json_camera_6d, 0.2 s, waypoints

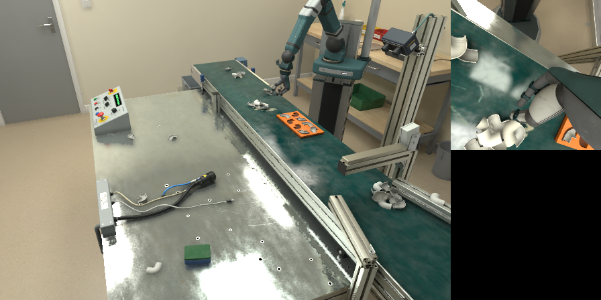R 298 -333 2055, -67 68 29, 73 55 39, 4, tips 19 23 125, 20 45 119, 5 40 64. Base. Camera 1774, 0 -85 -53
{"arm": {"position": [0.298, -0.333, 2.055], "rotation": [-0.109, -0.476, 0.873, 0.733, 0.555, 0.394], "gripper": 0.004, "thumb": [0.019, 0.023, 0.125], "index": [0.020, 0.045, 0.119], "middle": [0.005, 0.040, 0.064]}, "base": [0.000, 0.000, 0.000]}

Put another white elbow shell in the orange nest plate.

{"arm": {"position": [0.265, -0.364, 2.104], "rotation": [0.047, -0.479, 0.876, 0.730, 0.615, 0.297], "gripper": 0.005, "thumb": [0.020, 0.023, 0.125], "index": [0.020, 0.045, 0.120], "middle": [0.005, 0.040, 0.064]}, "base": [0.000, 0.000, 0.000]}
